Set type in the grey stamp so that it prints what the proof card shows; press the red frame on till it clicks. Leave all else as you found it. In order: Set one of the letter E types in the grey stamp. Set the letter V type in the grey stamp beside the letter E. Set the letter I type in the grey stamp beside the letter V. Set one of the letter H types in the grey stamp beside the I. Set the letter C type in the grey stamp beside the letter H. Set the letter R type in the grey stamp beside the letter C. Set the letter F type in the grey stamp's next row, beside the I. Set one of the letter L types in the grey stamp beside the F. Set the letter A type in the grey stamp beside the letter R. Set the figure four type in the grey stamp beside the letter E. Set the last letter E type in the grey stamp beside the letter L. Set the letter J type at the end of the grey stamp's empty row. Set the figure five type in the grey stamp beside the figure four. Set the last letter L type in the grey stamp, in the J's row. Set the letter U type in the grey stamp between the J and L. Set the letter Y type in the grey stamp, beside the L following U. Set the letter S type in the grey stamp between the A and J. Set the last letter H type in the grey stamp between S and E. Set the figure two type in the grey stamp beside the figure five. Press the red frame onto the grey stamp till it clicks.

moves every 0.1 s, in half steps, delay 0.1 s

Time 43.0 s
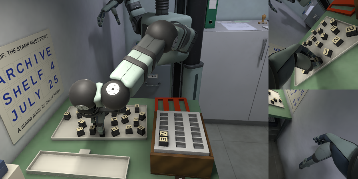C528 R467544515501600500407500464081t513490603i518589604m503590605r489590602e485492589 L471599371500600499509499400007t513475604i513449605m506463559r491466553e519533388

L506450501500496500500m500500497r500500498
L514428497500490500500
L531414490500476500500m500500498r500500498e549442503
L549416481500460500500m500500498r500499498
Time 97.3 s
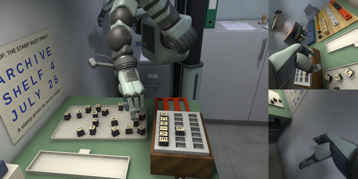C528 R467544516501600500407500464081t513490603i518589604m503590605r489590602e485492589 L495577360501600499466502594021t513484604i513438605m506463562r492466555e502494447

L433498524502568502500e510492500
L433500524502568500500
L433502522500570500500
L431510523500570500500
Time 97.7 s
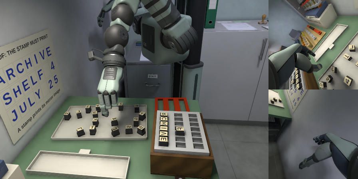C528 R467544516501600500407500464081t513490603i518589604m503590605r489590602e485492589 L480577365500600499517501599021t513484604i513438605m506463562r492466555e505492448

L433522522500568500500
L435540522502566500500
L439554521502562500500
L452558517500550502500
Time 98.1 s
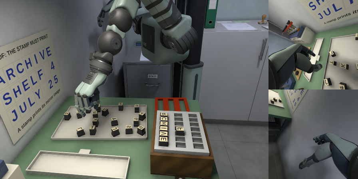C528 R467544516501600500407500464081t513490603i518589604m503590605r489590602e485492589 L463582370500600500568500574021t513484604i513438605m506463562r492466555e505493439

L466554512500536502500
L481538508500520500500
L493522505500510500500
L501508504
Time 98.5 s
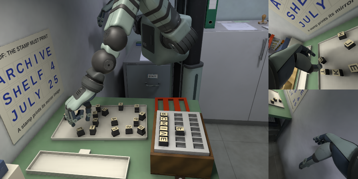C528 R467544516501600500407501464081t513490603i518589604m503590605r489590602e485492589 L454593372500600500586500552021t513484604i513438605m506463562r492466555e501499430

L502502502
hold
hold
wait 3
L500502500500498500500
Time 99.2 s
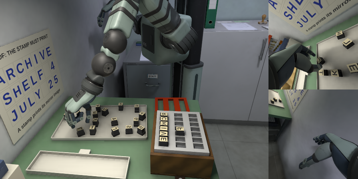C528 R467544516501600500407500464081t513490603i518589604m503590605r489590602e485492589 L454594373500600500586500550021t513484604i513438605m506463562r492466555e501500429

L500510498
L497518496500498500500
L497522496
L500518498500498500500
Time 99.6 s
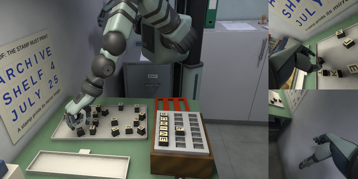C528 R467544516501600500407500464081t513490603i518589604m503590605r489590602e485492589 L454597372500600500586500552021t513484604i513438605m506463562r492466555e500501428

L502512500
hold
hold
hold
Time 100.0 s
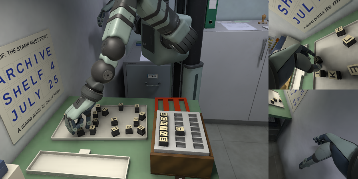C528 R467544516501600500407501464081t513490603i518589604m503590605r489590602e485492589 L454600372500600500585499552021t513484604i513438605m506463562r492466555e499503427

L500500500t500497500i500504500
L500500500498500502500t500494500i500507500
Lt499491500i500510500
L502498502500500500500t499490500i500505500
Lt500496500i501506500
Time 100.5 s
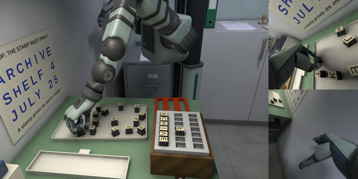C528 R467544516501600500407500464081t513490603i518589604m503590605r489590602e485492589 L453600372499600500585501552012t513478604i513445606m506463562r492466555e498503427

Lt500501500i500503499
Lt501498499i501508498m500500499r500500499
Lt501492498i501510497m500500497r500500497
Lt501488497i501510497
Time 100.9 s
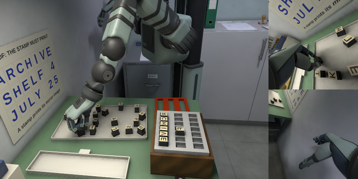C528 R467544516501600500407500464081t513490603i518589604m503590605r489590602e485492589 L453600372500600500585500552008t512477605i513448605m506463562r492466555e498503427

Lm500500497r500500498
L500488502t501488497i502510497m500500497r500500498
L502474502r500500498
L506452499m500500497r500500498
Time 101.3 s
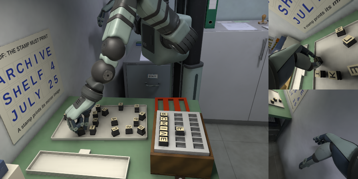C528 R467544516501600500407501464081t513490603i518589604m503590605r489590602e485492589 L453599372500600500585500552007t513476604i513449605m506463558r492466552e499503428

L514434497500502500500
L533420494500508500500i501511496m500500497r500500498
L553418488500514500500e550460505
L576432482500520500500
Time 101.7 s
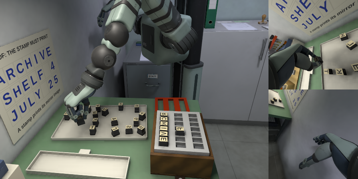C528 R467544516501600500407501464081t513490603i518589604m503590605r489590602e485492589 L456586371500600500586500550007t513475604i513449605m506463555r492466550e505496430

L595454477500524500500m500499498r500499498
L607476472500528500500
L611492472500530500500
L611498472500530500500
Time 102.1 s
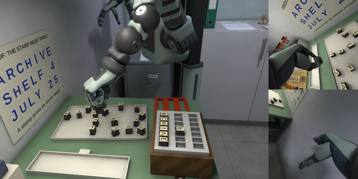C528 R467544516501600500407500464081t513490603i518589604m503590605r489590602e485492589 L475576366500600500594500535007t513475604i513449605m506462553r492465547e519489425

L611498474500528500500r500499500
L611498474500528498500e546514451
L611500474498530498500e533522449
L609500474498530498500e546526449
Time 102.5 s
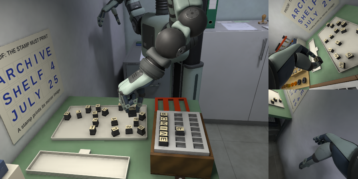C528 R468544516501600500407501464081t513490603i518589604m503590605r489590602e485492589 L496576361499600500599501516007t513475604i513449605m506462553r492464547e532490414

L605498475500528500500e562526452
L592498479502522500500e562524460
L572500485500518498500
L547502491500512498500
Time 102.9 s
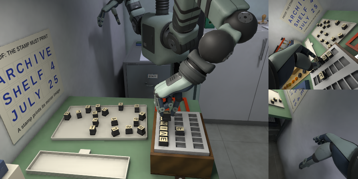C528 R467544515501600500407501464081t513490603i518589604m503590605r489590602e485492589 L519576355499600500600501495007t513475604i513449605m506462553r492464547e544495405

L526504495500506500500
L510512498
L502520502
L500520502
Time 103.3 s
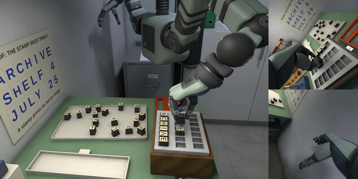C528 R467544516501600500407500464081t513490603i518589604m503590605r489590602e485492589 L527578353500600500599500487007t513475604i513449605m506462553r492464547e549498401

L500512502
hold
L501500504
hold
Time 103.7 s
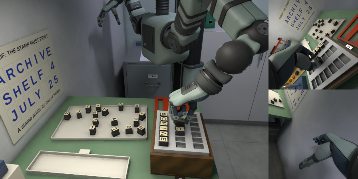C528 R467544515501600500407501464081t513490603i518589604m503590605r489590602e485492589 L527581353500600500599500488007t513475604i513449605m506462553r492464547e548499400

hold
hold
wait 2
L500500500498502498500
L498500498497502496500
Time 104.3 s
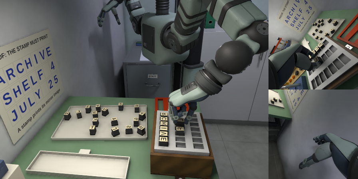C528 R468543516501600500407500464081t513490603i518589604m503590605r489590602e485492589 L527581353500600500599500488007t513475604i513449605m506462553r492464547e548499400

hold
hold
L500502502
L500506502
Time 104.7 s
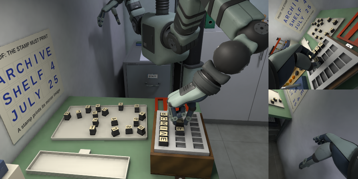C528 R467544516501600500407501464081t513490603i518589604m503590605r489590602e485492589 L527581353501600499599499487007t513475604i513449605m506462553r492464547e547499400

L500508502
L502506502
L502504502
hold
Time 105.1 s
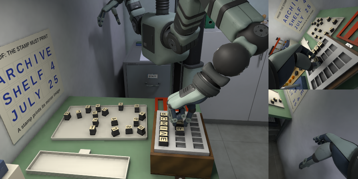C528 R468543516501600500407500464081t513490603i518589604m503590605r489590602e485492589 L527583353501600499599499487007t513475604i513449605m506462553r492464547e546500399

hold
L502504502t502481493i503516494m500500501
L502508502t504473488i505524489
L500512502t504473488i505525488
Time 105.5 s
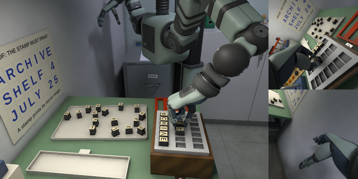C528 R467544516501600500407500464081t513490603i518589604m503590605r489590602e485492589 L527583353501600499599499487007t513475604i513449605m506462553r492464547e546500399

L500514502500500500500
L502516502t503474489m500500499
L502518502
L500516502
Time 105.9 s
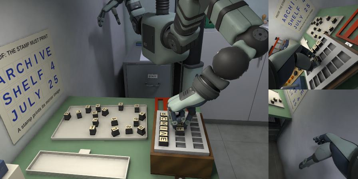C528 R468544516501600500407500464081t513490603i518589604m503590605r489590602e485492589 L527585353501600499599499487006t513474604i513449605m506462553r492464547e546501399

L500516502
hold
Lt503475490i505525488
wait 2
L502510502500500500500t501486496i502513495
L502504502t500499500i500499500
L502502502500500500500t500501500
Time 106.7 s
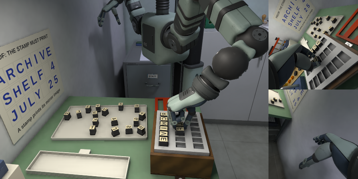C528 R468544516501600500407500464081t513490603i518589604m503590605r489590602e485492589 L527585353501600498599499486006t513475604i513450605m506462552r492464547e546501399

L500500502
Li500499500
L502498502t500501500
L502490502t500504500i500495500m500500501
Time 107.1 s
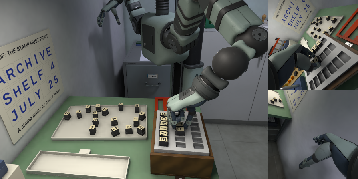C528 R467544516501600500407501464081t513490603i518589604m503590605r489590602e485492589 L527585353501600498599499486010t513477604i513448605m506462552r492464547e546501399

L500478502t500508500i500489500m500500502r500501504
L497466507500502500500t500506500m500502506r500502505
L494460511500506500500t500503500i500495500m499501507r500502506
L482470522500512500500m499501506r500501504
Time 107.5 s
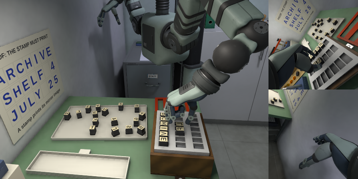C528 R468543515501600500407501464081t513490603i518589604m503590605r489590602e485492589 L526580353501600498599499485020t513484604i513438605m506464557r492466551e546499400

L463484533500522500500m500500504r500500503
L443496547500532500500
L430498560500542500500e467488518
L421498569500548500500e465488521
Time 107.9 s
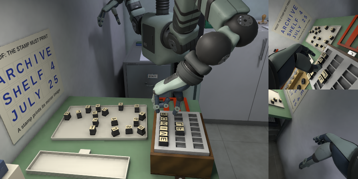C528 R468543515501600500407500464081t513490603i518589604m503590605r489590602e485492589 L517577361500600498594499467021t513484604i513438605m506464562r492466555e542497403

L420498574500550500500e457492520
L418500574502550500500e458494518
L416500572502550500500e460498515
L416500572502550500500e454504514
